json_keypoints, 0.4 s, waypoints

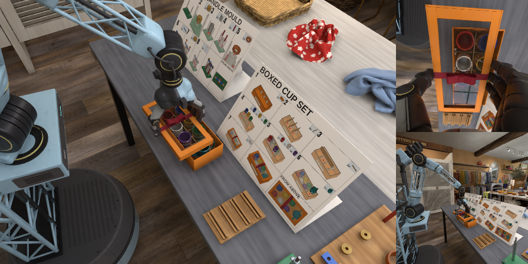R 553 -102 106, 1 0 -100, 97 25 1, 119, tips 0 -74 176, 30 69 178, 0 69 178, -30 69 178. Base. Camera 415 -714 863, 20 57 -80, 94 -33 0
{"arm": {"points": [552.1, -102.5, 226.0, 485.4, -119.3, 105.5, 620.4, -84.6, 106.6], "thumb": [0.0, -73.9, 176.0], "index": [30.3, 69.2, 178.4], "middle": [0.0, 68.8, 178.0], "ring": [-30.3, 69.2, 178.2]}, "base": [0.0, 0.0, 0.000]}

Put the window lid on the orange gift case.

{"arm": {"points": [567.4, -105.3, 227.0, 516.9, -122.7, 102.8, 636.9, -90.6, 111.9], "thumb": [0.0, -65.5, 177.8], "index": [30.3, 65.8, 179.1], "middle": [0.0, 61.7, 178.8], "ring": [-30.3, 65.7, 178.6]}}
